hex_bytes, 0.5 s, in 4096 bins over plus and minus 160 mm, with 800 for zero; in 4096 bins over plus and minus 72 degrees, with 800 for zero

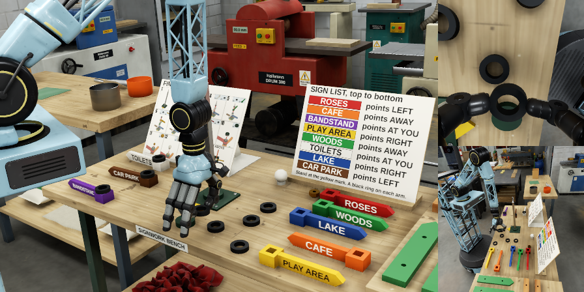R -99 653 1229, 0 100 0, -62 0 -79, 40, tips 0 -36 162, 30 99 175, 0 27 159, -30 99 175. Base. Camera 711, -3 36 93, 100 7 0

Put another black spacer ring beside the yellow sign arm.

EBB8D57BB800800800D4A8007E58128007D380C80080C8008007DC809800800800
